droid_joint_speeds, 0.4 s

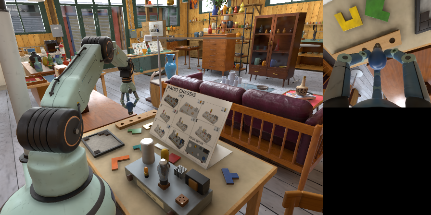R joints -45 54 58 -3 65 -84, 467 464 132, -1 -1 -100, -64 77 0, 35, tips 0 -25 146, 23 13 146, -22 13 146. Torso joints 319. Base. Camera -53 -546 565, 56 74 -38, 78 -62 -5

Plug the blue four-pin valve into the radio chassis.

[0.24, -0.58, 0.99, -0.02, -0.42, -0.08, 0.86, 0.000, 0.000, 0.000, 0.000, 0.000, 0.000, 0.000, 0.000, 0.000, 0.000, 0.000, 0.000, 0.000]
